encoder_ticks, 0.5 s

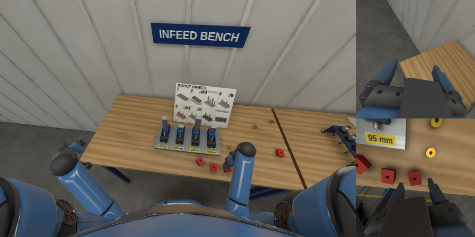R joints 21 -11 119 0 -108 -30, 340 -317 72, 0 0 -100, 16 -99 0, 63. L joints 43 -10 138 0 -75 4, 392 507 265, 58 55 -60, 71 -70 5, 94. Torso joints 783. Base. Camera 105 -2 851, 61 -2 -80, -3 -100 0
2291,1920,3402,2049,819,1703,63,2537,1937,3613,2047,1199,2091,94,783,0,0,2048

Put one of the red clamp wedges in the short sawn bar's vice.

2288,1907,3346,2049,890,1705,63,2537,1937,3613,2046,1199,2091,94,783,0,0,2048
